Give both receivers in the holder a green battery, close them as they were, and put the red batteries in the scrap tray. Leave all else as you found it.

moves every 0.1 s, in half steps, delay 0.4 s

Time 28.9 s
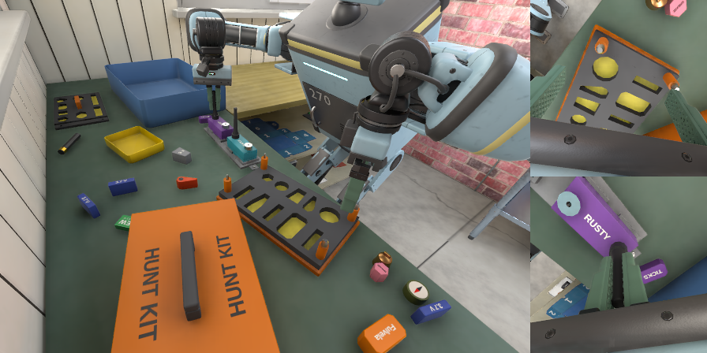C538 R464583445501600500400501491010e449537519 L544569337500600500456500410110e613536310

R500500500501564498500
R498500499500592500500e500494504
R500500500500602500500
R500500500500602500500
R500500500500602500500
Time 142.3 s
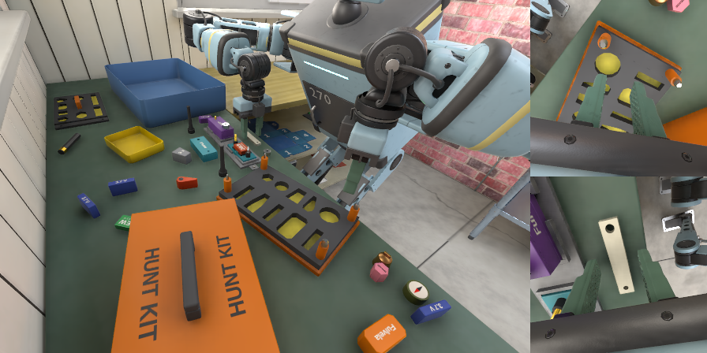C538 R495596432502600499584499555042e446531492 L541568340500600500455500411028e609534310

R480506408475500482500 L433518582515522511500
R485522432480500487500 L434516582514524513500
R490526463 L433512582513522515500
R496522485495500498500 L433512582513522515500
L434514582513522515500e428514524
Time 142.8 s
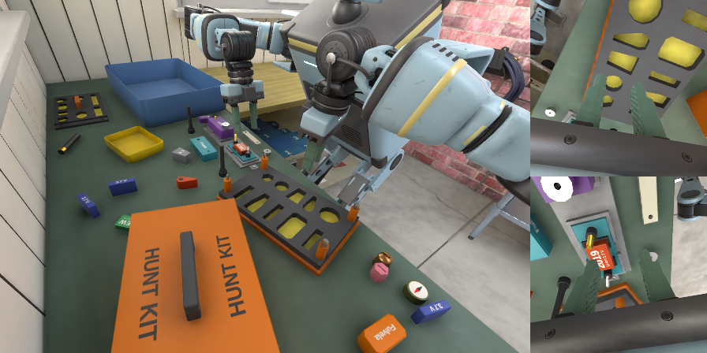C538 R491586412517596476584499555042e446532493 L524572362493599511440504420028e587536310

L434516582512522516500e430516528
L433516582510520518500
L440524574509516515500
L450536563507512510500
L465540544504508506500
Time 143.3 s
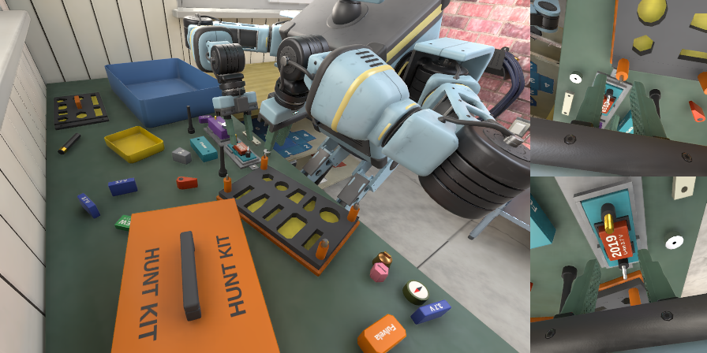C538 R489590406520593471584499555042e446536492 L505575385483595525424503435028e566541316

L482534520
L495522506501500503500
L499510502
hold
hold
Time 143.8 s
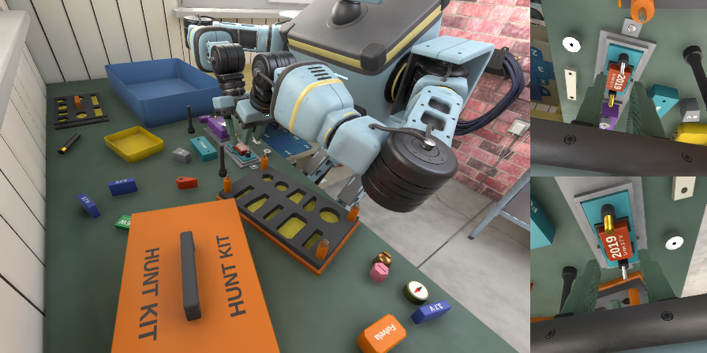C538 R489590407520593471584499555042e446536492 L493584399479593531417500444028e553549324

R500514500 L500508496
R501526503 L501518494500502500500
R501526503 L500524496
R500516500 L500526500
R500508500 L500526500
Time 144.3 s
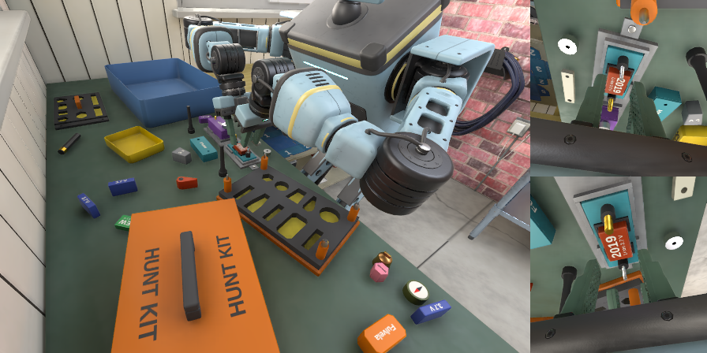C538 R489591407520593471584499555042e446537492 L493586399478592532417500444028e554550324

L500522500
L500516500
L500510500
L500506500
hold
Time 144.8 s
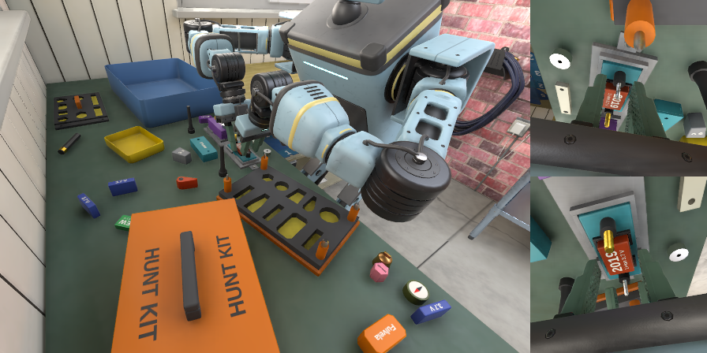C538 R490595407520593471584499555042e446539493 L493593399478592532417499444028e555554324

hold
hold
R500500500502500501460 L500498500500500500472
R500500500502500501460
R500500500500500500461
hold
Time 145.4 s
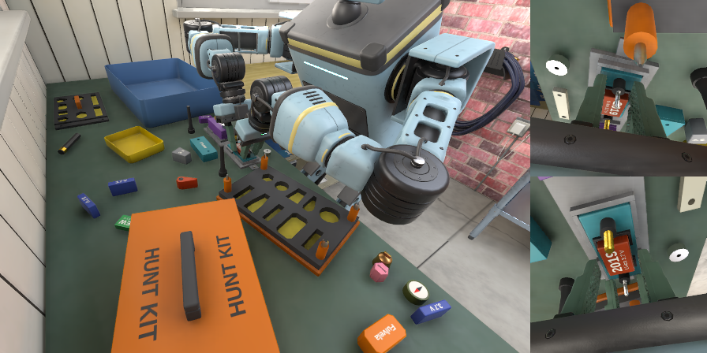C538 R490595407520593471584499555042e446539493 L493594399478592532417500444028e555555324

L500504500
L500506500
R500498500 L501508498
R500496500
R500492500
R500488500
R500484500
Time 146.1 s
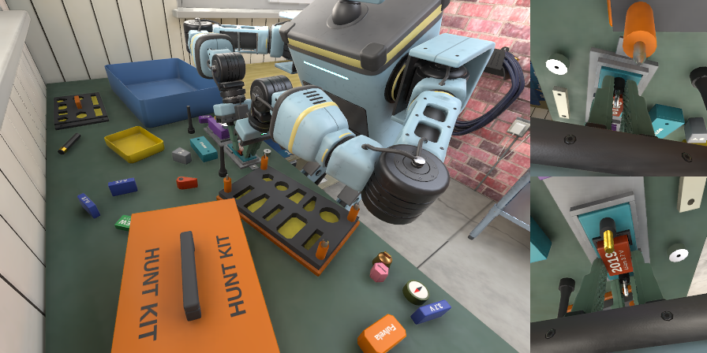C538 R490595407520594471584499555028e446539492 L493594399478592532417500444012e555555324

R500482500
R500486500
hold
hold
hold
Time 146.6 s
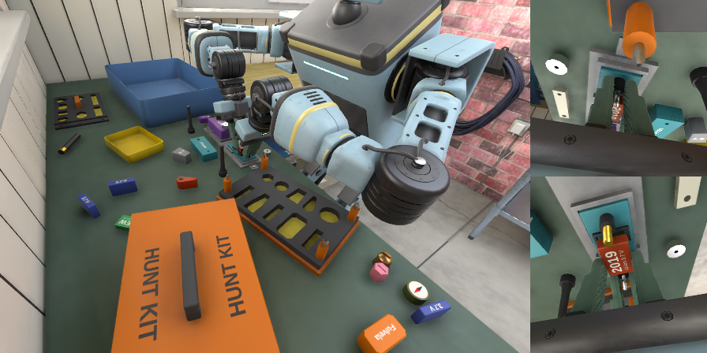C538 R490592407520594471584499555028e446537493 L493594399478592532417500444012e555555324

L500508500500500500533
hold
hold
L500500500
hold
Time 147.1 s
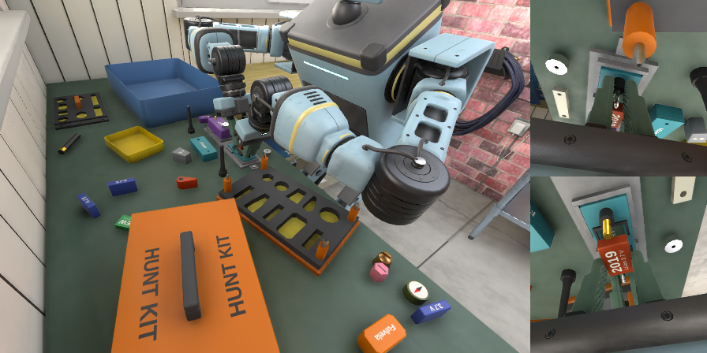C538 R490591407520594471584499555028e446537493 L493594399478592532417500444019e555555324

hold
R498490499 L500492500e498488499
R498474499 L500478500
R479462502502506501500 L501456498
R449456506502514501500 L504436495
R420466508504526502500 L516432479496500498500
